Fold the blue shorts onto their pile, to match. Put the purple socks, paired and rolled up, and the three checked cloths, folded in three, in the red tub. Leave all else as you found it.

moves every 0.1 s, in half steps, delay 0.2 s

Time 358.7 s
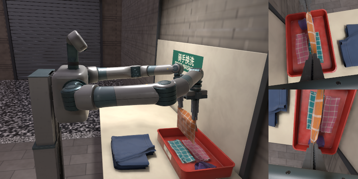C517 R591626501508599487598495521003e533567442 L582625547512593465402505479002e502579618

R458562498506500484500 L458560496504502482500
R464564496504500486500 L464566494502502484500
R470562496504500488500 L470562494502500486500
R476558496502500490500 L474558496502500490500
R482546498502500492500 L482546498502500492500
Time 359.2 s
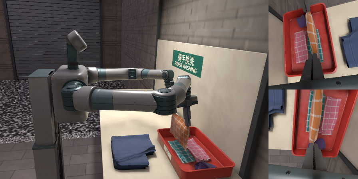C517 R583639501520597490596482520003e531574431 L573639547524591467404518480002e497587629

R486534498502500494500 L488534498500500494500
R492520500 L492520498
hold
L496502500
hold
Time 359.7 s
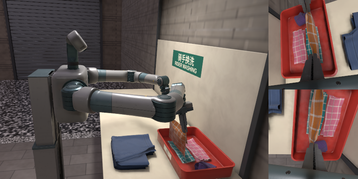C517 R581645501524597491595478520003e530578428 L571645546528590467405522479002e495591631

hold
hold
R498498500500500498500
hold
hold
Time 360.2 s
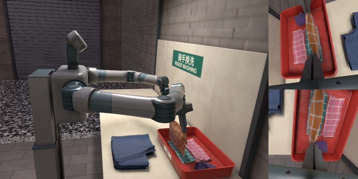C517 R581646501524597491595478520003e530578428 L571646546528590467405522479002e495592631

hold
hold
hold
hold
R492502498 L492502500502500498500
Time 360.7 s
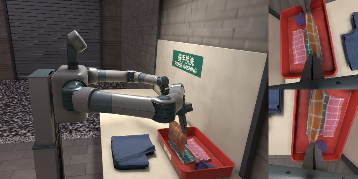C517 R581646501525596491595477520003e530578428 L571646546528590467405522479002e495592631

R488506498 L488508500
R488516498 L488518502
R492522500498498500500 L492524502
R504522502 L504522504
R516516506 L516518506
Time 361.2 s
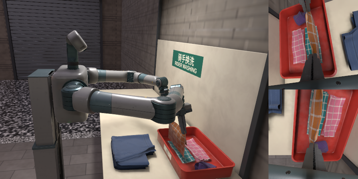C517 R579648500525596491595477520003e530579428 L570648546529590468405523479002e494593632

R526510508500500498500 L526510506
R532508508 L532508508
R532508508 L532508508
R532512508 L532510508
R530516508 L530514506
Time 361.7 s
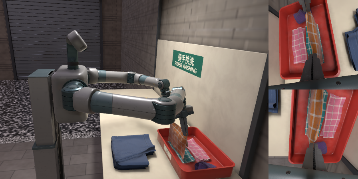C517 R585651502525596491595477521003e531581431 L575651548528590468405523480002e496594630

R528518508 L528518508
R526520506 L526522508
R524522506 L524524508
R522524506 L522524506
R522526506 L522526506
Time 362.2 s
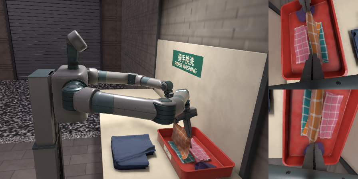C517 R591656503525596491595477521003e532583435 L581656549528590468405523480002e497596627

R520526504 L520526504
R520528504 L520528506
R520526504 L520528506
R520526506 L520528506
R522526506 L520526506
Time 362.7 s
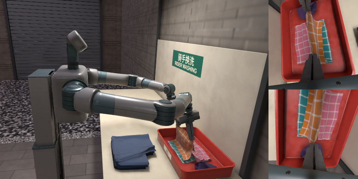C517 R595661504525596491595477521003e533587438 L586662550528590468405523480002e498599623

R520526506 L520526506
R522526506 L522524506
R520526506 L520526506
R520524504 L518524504
R516520504 L516520504
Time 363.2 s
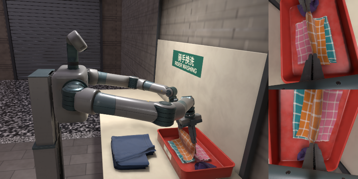C517 R600666505525596491595477521003e533590442 L590666551528590468405523480002e499602620

R512514504 L512514504
R508510504 L510510504
hold
hold
L498498500
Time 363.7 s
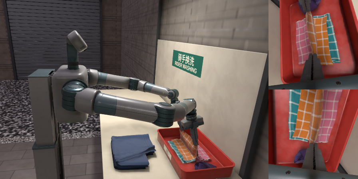C517 R603670506525596491595477521003e534592445 L593670551528590468405523480002e500604617

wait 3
R494502500500502500500 L496502500500502500500
R490508500 L494506500500504500500
R484516500502506502500 L492514500500506500500
R480520500502508502500 L490520502502508500500
R478524498502508502500 L488524502502508500500
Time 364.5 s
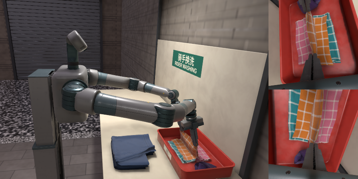C517 R601672506525596491596477519003e533592445 L593672551528590468404523482002e500604617

R476526498502506500500 L488526500502506500500
R476528498502506500500 L486526500502506500500
R476528498 L484528500
R476526498502506500500 L484528500500506500500
R476526498 L482528500
